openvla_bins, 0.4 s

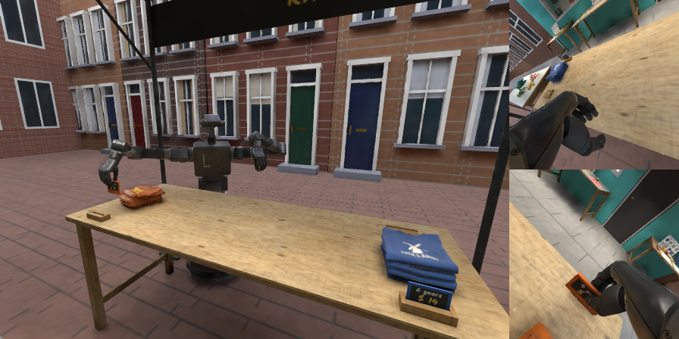R -781 80 1274, 1 97 22, -20 22 -95, 0, tips 16 38 124, 21 55 125, 4 51 124, -12 48 120, -27 50 109. L 18 -5 1523, 0 98 22, -28 -21 94, 37, tips 15 -21 124, 21 -72 125, 4 -73 125, -13 -73 122, -27 -75 110. Base. Camera 545, 0 -98 -22

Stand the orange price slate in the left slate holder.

80 151 109 127 133 130 0 128 128 128 128 127 127 128 128 128 128 128 128 128 128 128 128 128 128 128 128 128 99 128 128 128 128 128 128 128 128 128 128 128 128 128 128 128 128 128 128
